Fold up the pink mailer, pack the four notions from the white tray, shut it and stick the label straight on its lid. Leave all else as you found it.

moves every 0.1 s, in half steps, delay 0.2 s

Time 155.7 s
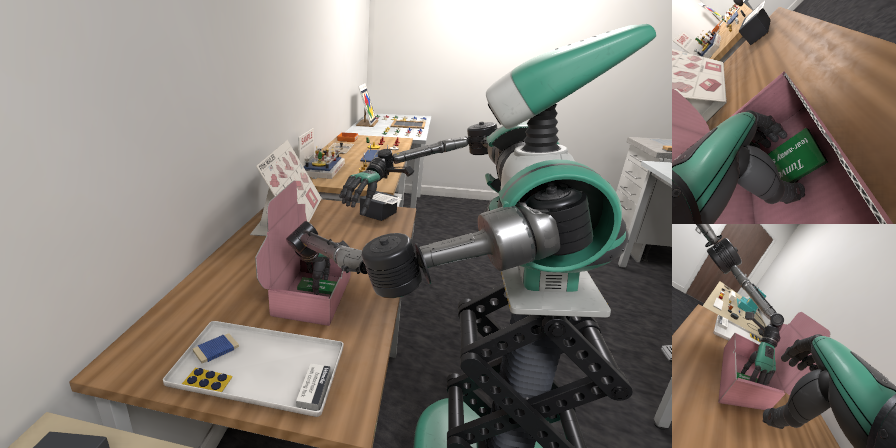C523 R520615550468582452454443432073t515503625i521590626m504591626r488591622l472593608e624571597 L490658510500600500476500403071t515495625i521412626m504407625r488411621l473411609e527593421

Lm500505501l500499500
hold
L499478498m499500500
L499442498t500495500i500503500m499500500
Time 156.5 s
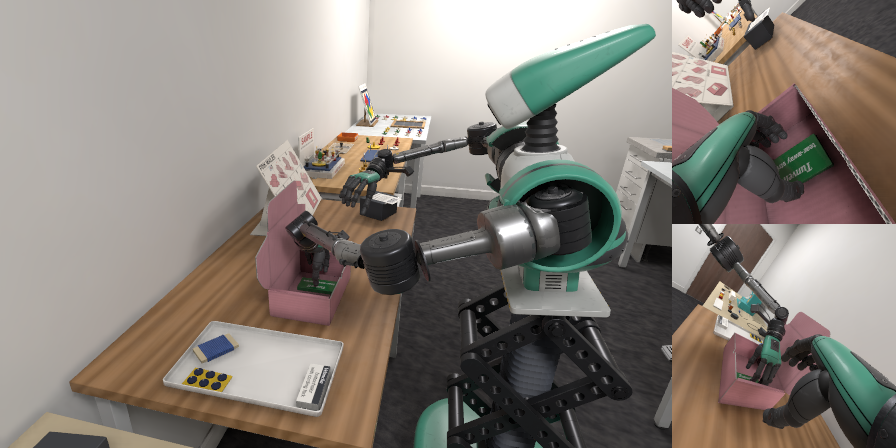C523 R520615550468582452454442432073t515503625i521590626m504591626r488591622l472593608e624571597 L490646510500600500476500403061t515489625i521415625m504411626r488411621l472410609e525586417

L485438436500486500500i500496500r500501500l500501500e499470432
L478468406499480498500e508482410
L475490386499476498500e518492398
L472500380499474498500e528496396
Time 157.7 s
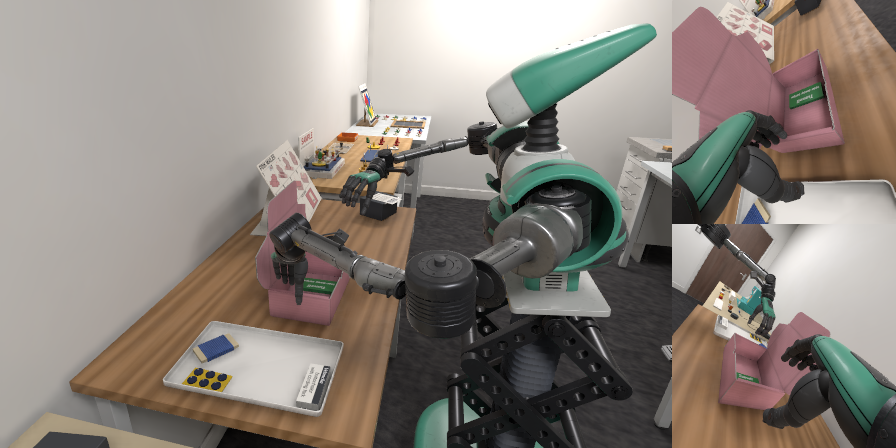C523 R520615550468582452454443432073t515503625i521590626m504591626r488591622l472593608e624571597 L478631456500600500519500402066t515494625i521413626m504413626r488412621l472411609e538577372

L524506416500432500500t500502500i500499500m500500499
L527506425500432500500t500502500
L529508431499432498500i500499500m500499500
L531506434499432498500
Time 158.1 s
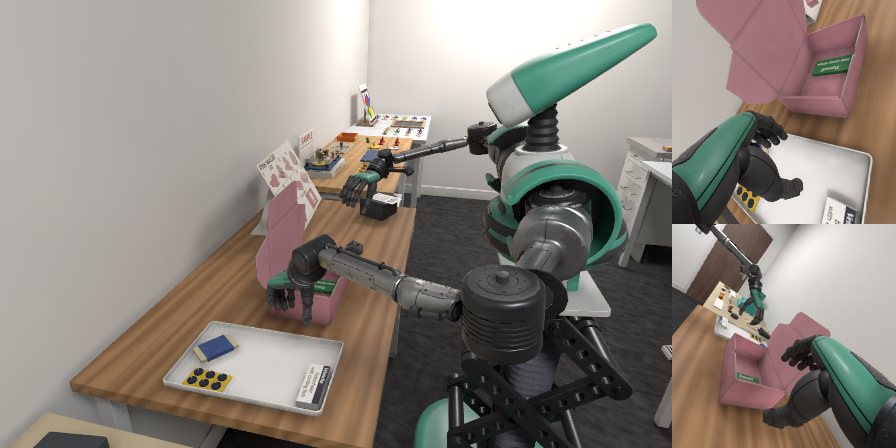C523 R520615550468582452454442432073t515503625i521590626m504591626r488591622l472593608e624571597 L482632433499600501564501423060t515490625i521415626m504415625r488413621l472412609e557573354

L531506434499432498500r500501500
L531506434500430500500m500501500
L524506449500444500500
L511502473500470500500
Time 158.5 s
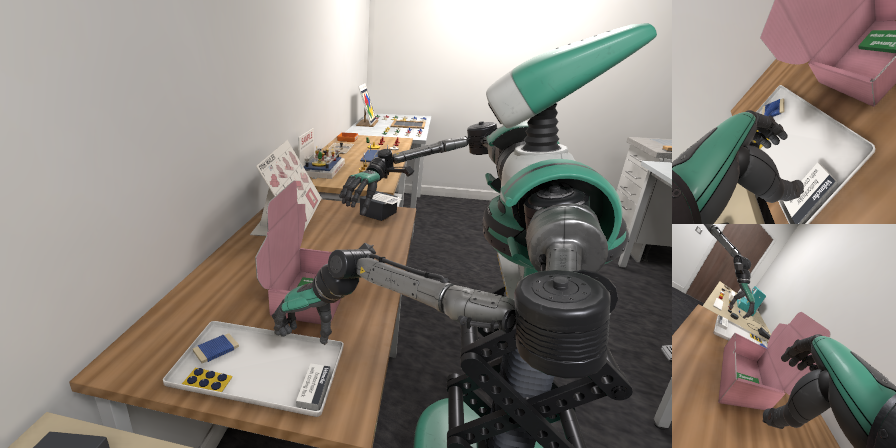C523 R520615550468582452454442432073t515503625i521590626m504591626r488591622l472593608e624571597 L488634420500600500592500461063t515492625i521414626m504414625r488413621l472412609e569571348

hold
hold
hold
L500534500t500499500i500502500m500501500r500502500l500502500
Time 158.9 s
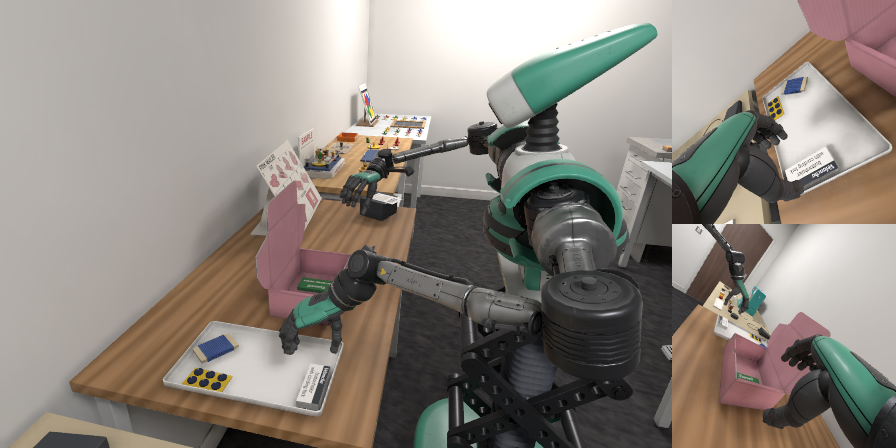C523 R520615550468582452454443432073t515503625i521590626m504591626r488591622l472593608e624571597 L491634415500600500598501480063t515492625i521414626m504415625r488414621l472412609e571570348

L498566501t500497500r500503500l500503500
L498584501t500499500m500502500
L496578502t500498500i500501500m500501500
L498564501t500494500i500504500m500503500
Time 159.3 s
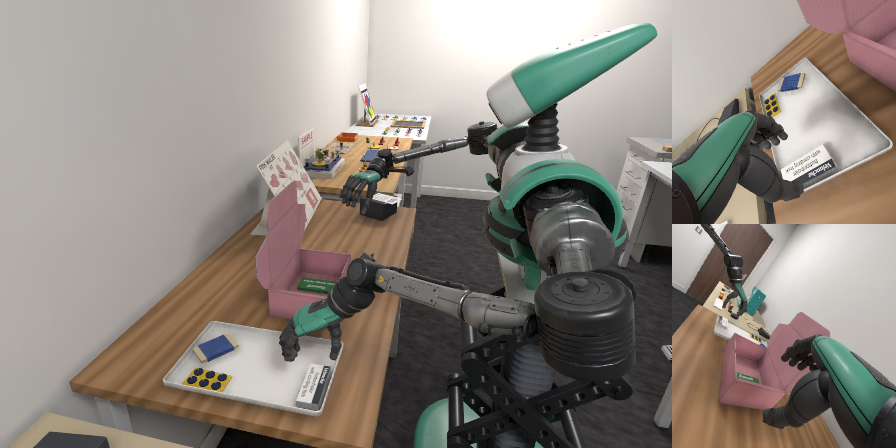C523 R520615550468582452454442432073t515503625i521590626m504591626r488591622l472593608e624571597 L490641415500600500598500480061t515491625i521416626m504415625r488415621l472414609e570571348

L501546502t500499500i500501500m500501500
L500524500t500494500i500503500m500502500
Lt500502500i500499500m500499500
L500500500500500500500
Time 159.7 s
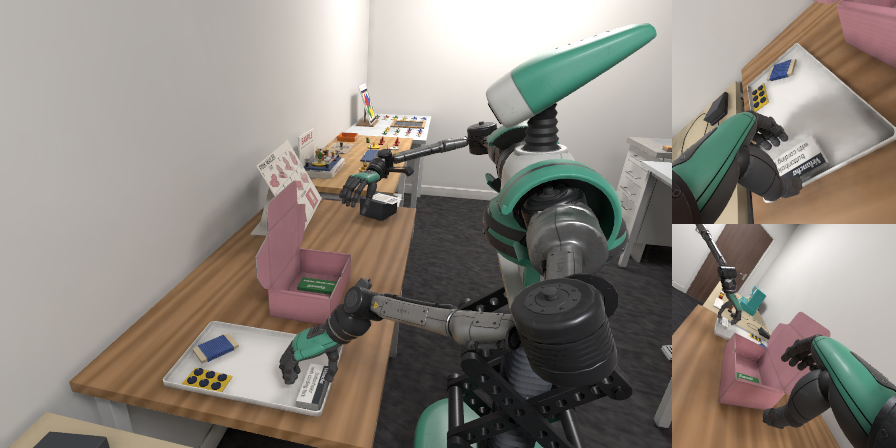C523 R520615550468582452454443432073t515503625i521590626m504591626r488591622l472593608e624571597 L490655415500600500598500479055t515487625i521418626m504418625r488417621l472415609e566575350

Lm500499500
hold
L500502500
L499506498
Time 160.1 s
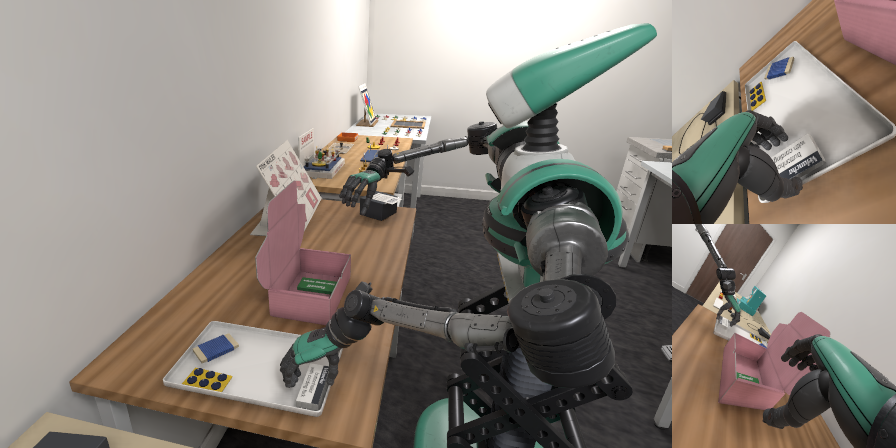C523 R520615550468582452454443432073t515503625i521590626m504591626r488591622l472593608e624571597 L490655415500600500598500479057t515489625i521417626m504417625r488417621l472415609e566575350

L499508498
L500500500
hold
hold
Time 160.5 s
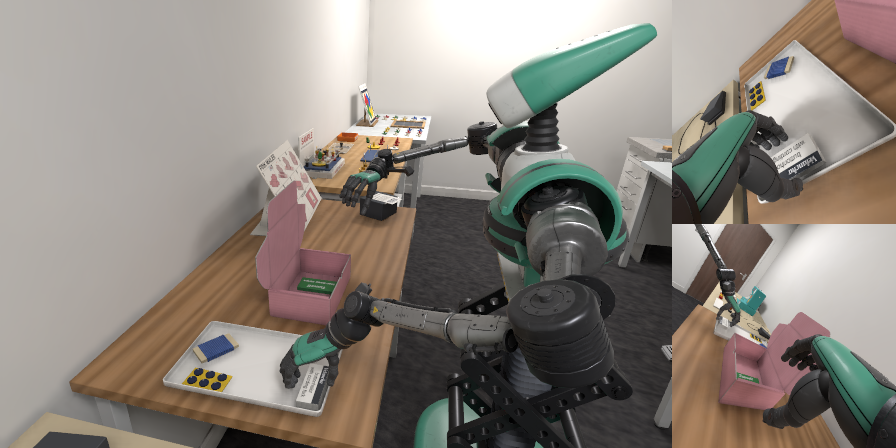C523 R520615550468582452454442432073t515503625i521590626m504591626r488591622l472593608e624571597 L490656415500600500598500479057t515489625i521417626m504417625r488417621l472415609e565575350

hold
Lt500500499
hold
Lt500501499
hold
L500498500t500499500i500501500m500501500r500501500l500502500
Lt500492501i500506500m500507500r500507500l500508500
Lt500487501i500512500m500512500r499512500l500513500
Lt500488501i500512500m500512500r499512500l500512500
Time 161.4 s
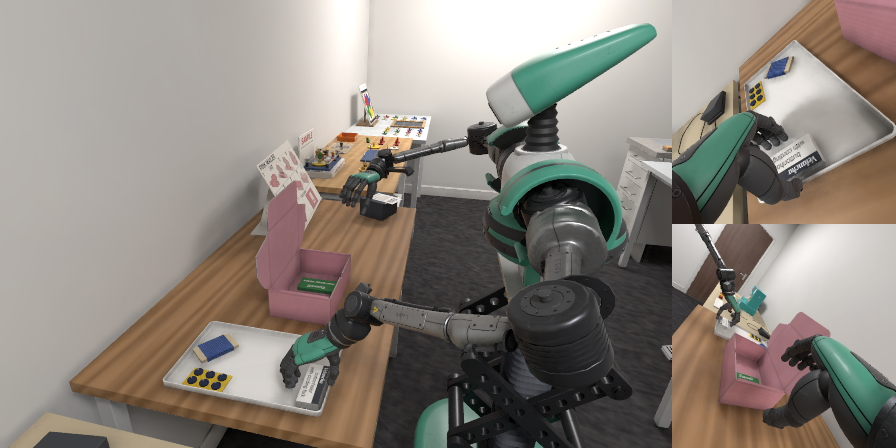C523 R520615550468582452454443432073t515503625i521590626m504591626r488591622l472593608e624571597 L490656415500600500598500479057t515489624i521418626m504417625r488417621l472416609e565575350

Lt500499500i500499500m500499500r500504500l500502500
Lt500496499i500498499
Lt501491498i500501499m500498499
Lt501489498i500504499m500501499
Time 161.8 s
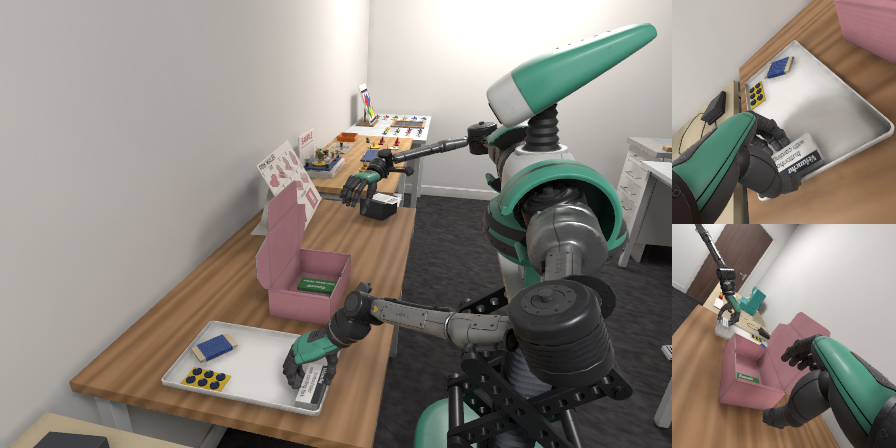C523 R520615550468582452454443432073t515503625i521590626m504591626r488591622l472593608e624571597 L490655415500600500598500479044t515483625i521424626m504424626r488428622l472426609e565575350

Lt501488498i500508499m500505499r500501500
Li500509499m500506499r500505500l500504500
hold
Lt500494499i500505500m500503500
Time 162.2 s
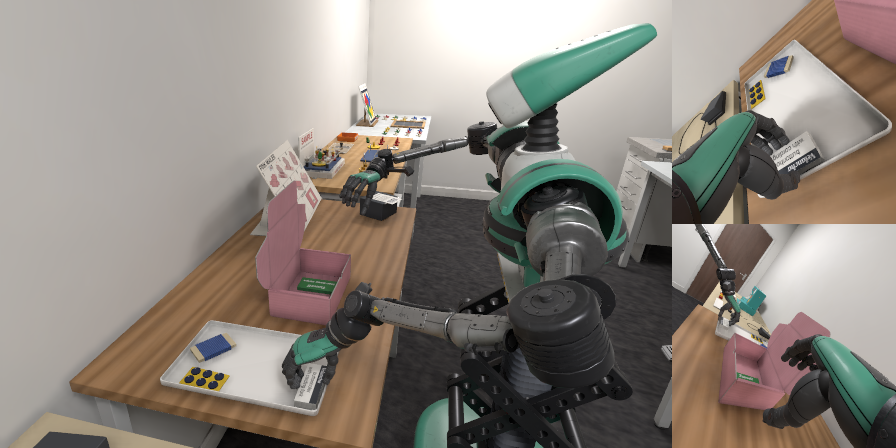C523 R520615550468582452454443432073t515503625i521590626m504591626r488591622l472593608e624571597 L490655415500600500598500479040t515480624i521426625m504425625r488428622l472425609e565575350

Lm500501500
Li500503499
L499502498
L492502502
L484502503
L480502505i500503500r500501500
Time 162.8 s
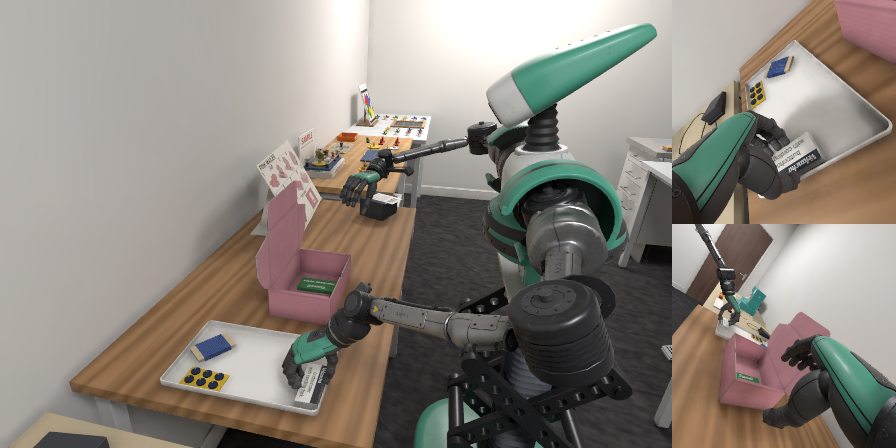C523 R520615550468582452454442432073t515503625i521590626m504591626r488591622l472593608e624571597 L489655415500600500598500479040t515481624i521426625m504426625r488430622l472429609e565575350

L482502504t500495500i500502500
Lt500499500i500501500m500501500r500499500
Lt500501500i500499500m500499500l500499500
Lt500501500i500498500m500498500r500498500l500498500
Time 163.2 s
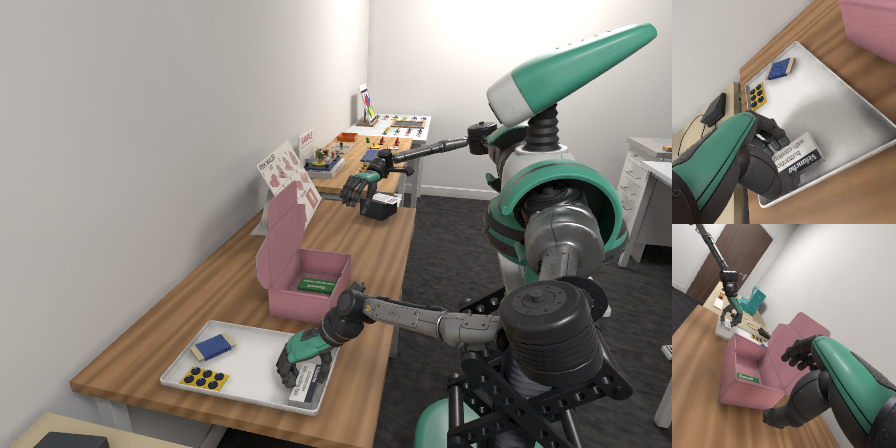C523 R520615550468582452454442432073t515503625i521590626m504591626r488591622l472593608e624571597 L486655416500600500598500479040t515481624i521427625m504426625r488431622l472429609e563576351

L498502501t500502500i500497500m500497500r500497500l500497500
Lt500502500i500497500m500496500r500496500l500497500
Lt500504500i500497500m500496500r500495500l500496500
Lt500504500r500497500
Lt500503500i500498500r500495500l500495500
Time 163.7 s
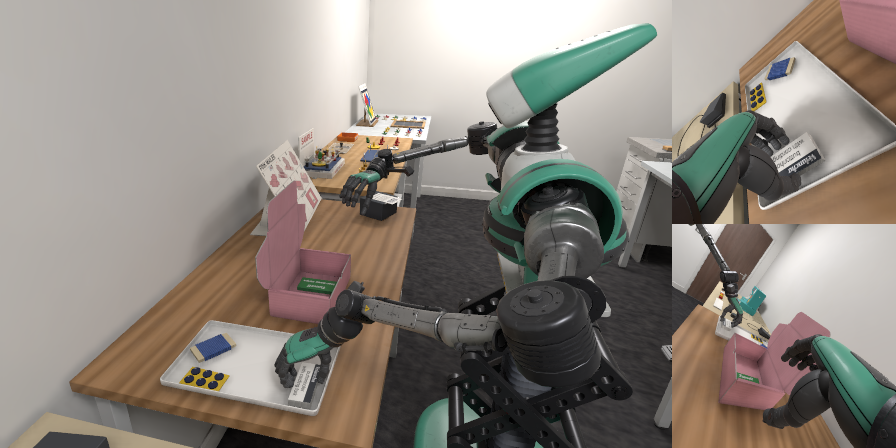C523 R520615550468582452454443432073t515503625i521590626m504591626r488591622l472593608e624571597 L486656416500600500598500479046t515484624i521423625m504422625r488427622l472425609e563576352

Lt500501500i500498500m500499500r500494500l500494500
Lr500495500
hold
hold
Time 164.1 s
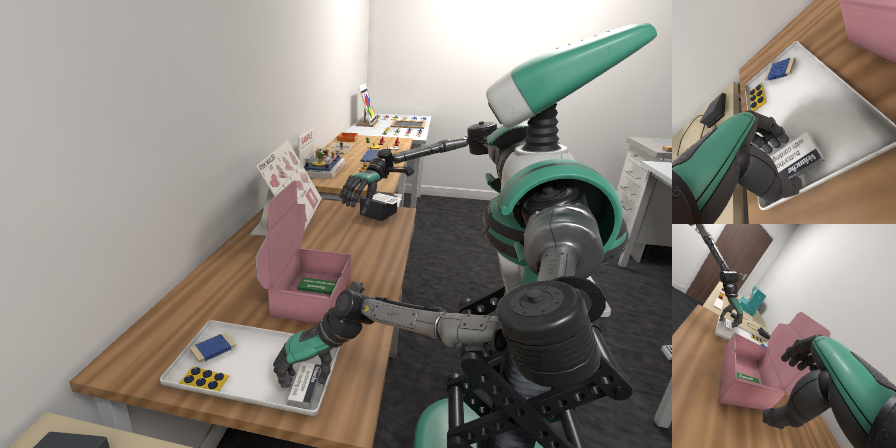C523 R520615550468582452454443432073t515503625i521590626m504591626r488591622l472593608e624571597 L486656416500600500598500479052t515487624i521421625m504420625r488421622l472419609e563576352

hold
L500504500
L499508498
L500510500
L500510500
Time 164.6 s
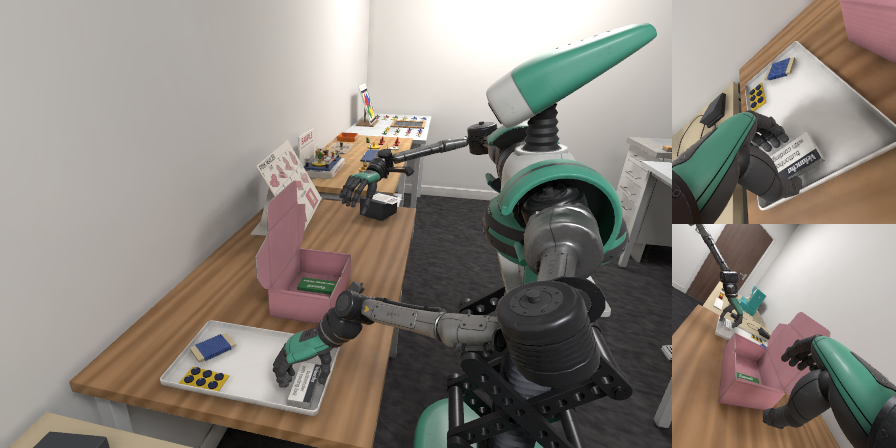C523 R520615550468582452454443432073t515503625i521590626m504591626r488591622l472593608e624571597 L486656416500600500598500479052t515487624i521420625m504420625r488419622l472418609e563576352

L502510499
L502510499
L502510499
L500500500
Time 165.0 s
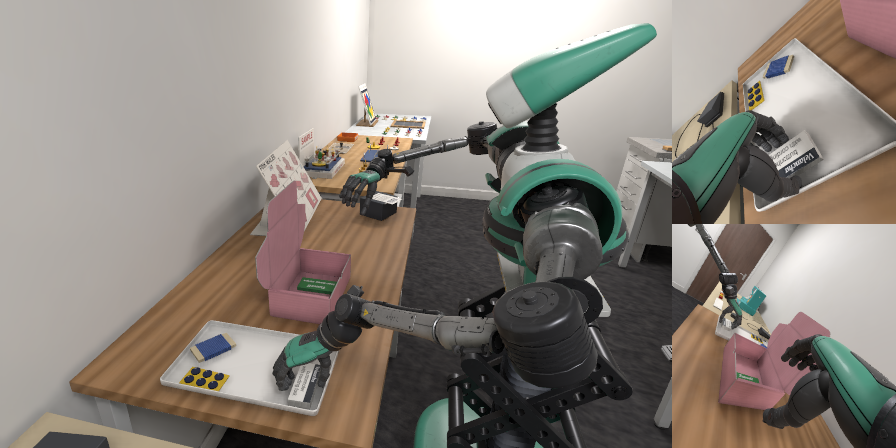C523 R520615550468582452454443432073t515503625i521590626m504591626r488591622l472593608e624571597 L486658416500600500598500479051t515486624i521420625m504420625r488419622l472418609e562577352

hold
L500500500
hold
hold
